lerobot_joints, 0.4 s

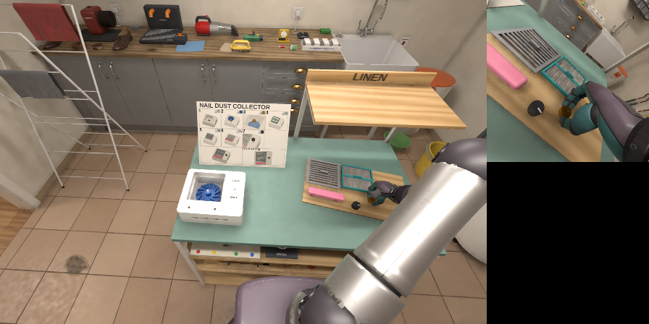R joints 46 61 -2 87 -97 -26 61, 511 -355 50, 0 0 -100, 100 -6 0, 19, tips 15 31 124, 24 64 125, 7 64 125, -10 41 57, -21 40 52. Torso joints 805. Base. Camera 19 155 847, 64 3 -76, 4 -100 0
{"j1.pos": 46.1, "j2.pos": 60.6, "j3.pos": -1.6, "j4.pos": 86.9, "j5.pos": -96.8, "j6.pos": -25.9, "j7.pos": 61.2, "grip.pos": 20, "thumb_x.pos": 15.0, "thumb_y.pos": 30.6, "thumb_z.pos": 124.0, "index_x.pos": 23.6, "index_y.pos": 64.3, "index_z.pos": 125.2, "middle_x.pos": 6.6, "middle_y.pos": 64.4, "middle_z.pos": 125.1, "ring_x.pos": -9.7, "ring_y.pos": 40.9, "ring_z.pos": 57.3, "little_x.pos": -21.3, "little_y.pos": 39.6, "little_z.pos": 52.4, "t1.pos": 805.4, "forward.pos": 0.0, "left.pos": 0.0, "turn_left.pos": 0.0}

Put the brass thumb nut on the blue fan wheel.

{"j1.pos": 40.8, "j2.pos": 55.2, "j3.pos": -7.3, "j4.pos": 83.8, "j5.pos": -112.0, "j6.pos": -39.0, "j7.pos": 70.0, "grip.pos": 4, "thumb_x.pos": 16.9, "thumb_y.pos": 48.7, "thumb_z.pos": 118.6, "index_x.pos": 22.0, "index_y.pos": 54.5, "index_z.pos": 122.3, "middle_x.pos": 6.3, "middle_y.pos": 55.5, "middle_z.pos": 121.9, "ring_x.pos": -10.7, "ring_y.pos": 43.3, "ring_z.pos": 55.6, "little_x.pos": -21.5, "little_y.pos": 41.1, "little_z.pos": 51.0, "t1.pos": 805.4, "forward.pos": -0.1, "left.pos": 0.0, "turn_left.pos": 0.0}
